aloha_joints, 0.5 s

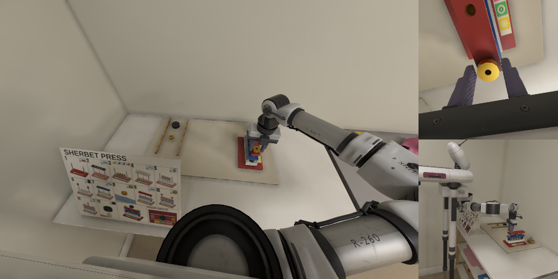R joints 79 102 -94 117 -81 81 40, 647 -150 951, 1 1 -100, -5 -100 -1, 37. Torso joints 674. Base. Head 7 50. Camera 247 9 1461, 64 8 -77, 12 -99 0
[1.383, 1.772, -1.639, 2.050, -1.415, 1.407, 0.703, 0.34, 0.674, 0.000, 0.000, 0.000, 0.122, 0.871]

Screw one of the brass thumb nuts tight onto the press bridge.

[1.378, 1.716, -1.603, 2.047, -1.450, 1.474, -0.440, 0.34, 0.673, 0.000, 0.000, 0.000, 0.121, 0.871]
